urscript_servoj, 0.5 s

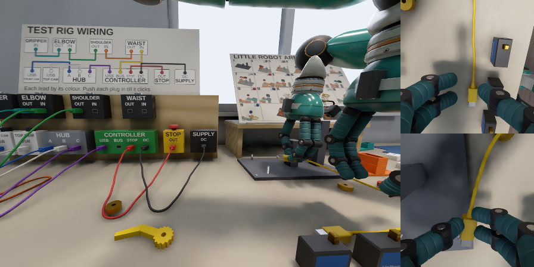R joints 88 71 -52 103 92 -92 -129, 513 -231 67, -1 11 -99, -100 -2 1, 8, tips 0 -12 143, 12 13 145, -12 14 146. L joints 131 1 -81 70 100 -85 100, 361 -234 87, 3 1 -100, -100 -7 -3, 22, tips 0 20 146, 12 -19 146, -12 -18 147. Torso joints 390. Base. Head 0 9. Camera 189 0 173, 99 0 -16, 0 -100 0
servoj([1.5332, 1.2398, -0.9088, 1.7969, 1.6109, -1.6017, -2.2540]) # right
rq_move(239) # right
set_thumb([0.000, -0.012, 0.143]) # right
set_index([0.012, 0.013, 0.145]) # right
set_middle([-0.012, 0.014, 0.146]) # right
servoj([2.2926, 0.0241, -1.4094, 1.2291, 1.7504, -1.4787, 1.7468]) # left
rq_move(212) # left
set_thumb([0.000, 0.020, 0.146]) # left
set_index([0.012, -0.019, 0.146]) # left
set_middle([-0.012, -0.018, 0.147]) # left
set_torso([0.390])
set_base([0.000, 0.000, 0.0000])
set_head([0.0007, 0.1615])

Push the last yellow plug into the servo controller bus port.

servoj([1.5385, 1.2393, -0.9103, 1.7999, 1.6020, -1.6033, -2.2467]) # right
rq_move(255) # right
set_thumb([0.000, 0.003, 0.136]) # right
set_index([0.012, 0.000, 0.140]) # right
set_middle([-0.012, 0.000, 0.140]) # right
servoj([2.2966, 0.0236, -1.4105, 1.2265, 1.7485, -1.4710, 1.7478]) # left
set_index([0.012, -0.019, 0.147]) # left
set_base([0.000, 0.000, 0.0001])
